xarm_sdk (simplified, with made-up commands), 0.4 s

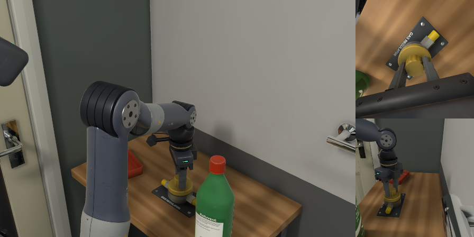R 438 41 69, 0 0 -100, 68 74 0, 36. Camera -360 -497 809, 72 50 -48, 57 -82 1
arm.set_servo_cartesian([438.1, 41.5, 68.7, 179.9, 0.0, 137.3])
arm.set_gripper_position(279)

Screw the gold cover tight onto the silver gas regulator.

arm.set_servo_cartesian([437.7, 41.4, 68.3, 180.0, -0.1, 86.2])
arm.set_gripper_position(0)
